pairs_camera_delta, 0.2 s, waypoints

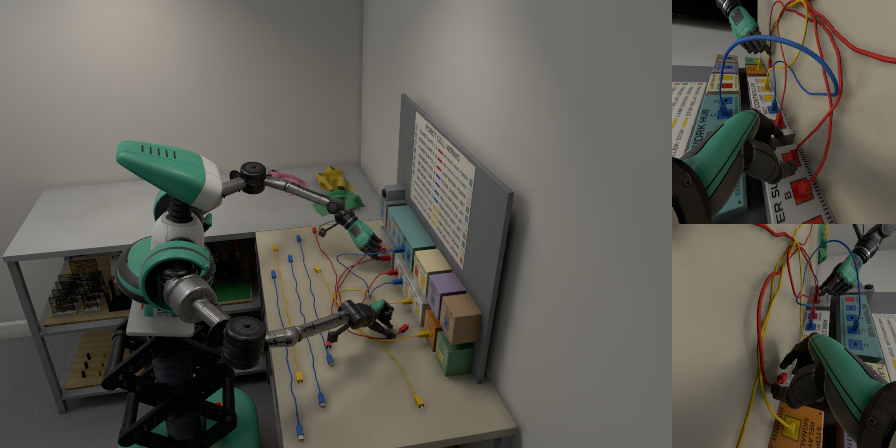R 163 315 1647, 72 58 39, -8 -48 87, 15, tips 16 25 124, 15 67 126, 7 43 74, -10 40 66, -21 39 59. L 144 107 1944, 69 56 46, -19 -47 86, 17, tips 15 -25 125, 15 -70 125, 6 -43 74, -10 -40 66, -22 -39 59. Base. Camera 1091, -1 -88 -48

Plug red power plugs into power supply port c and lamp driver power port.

R: position x=+7 y=-11 z=-3 rotation rx=+0.0 ry=-3.1 rz=-1.7 grip=-2 thumb thumb_x=+1 thumb_y=+2 thumb_z=+0 index index_x=+0 index_y=+0 index_z=+0 middle middle_x=+0 middle_y=+0 middle_z=+0 ring ring_x=+0 ring_y=+0 ring_z=+0 little little_x=+1 little_y=+0 little_z=+0 | L: position x=+0 y=+0 z=+0 grip=-1 thumb thumb_x=+0 thumb_y=+0 thumb_z=+0 index index_x=+0 index_y=+0 index_z=+0 middle middle_x=+0 middle_y=+0 middle_z=+0 ring ring_x=+0 ring_y=+0 ring_z=+0 little little_x=+0 little_y=+0 little_z=-1 | base forward=+0 left=+0 turn_left=+0.0
